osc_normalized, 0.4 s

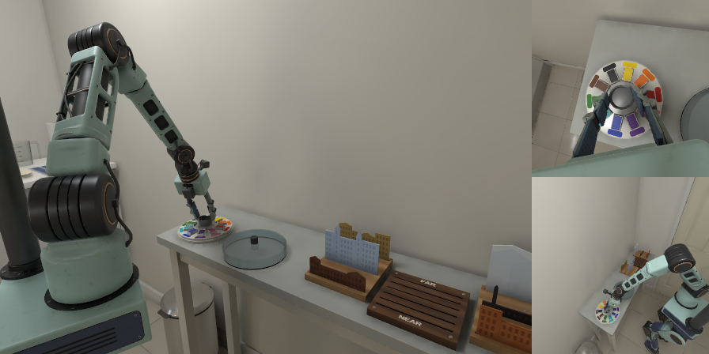R 384 449 67, 29 32 -90, 75 -67 0, 50. Base. Camera 59 -591 504, 47 84 -28, 87 -50 -4

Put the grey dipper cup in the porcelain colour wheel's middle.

[-0.005, -0.010, -0.049, 0.000, 0.000, 0.000, 0.34, 0.000, 0.000, 0.000]
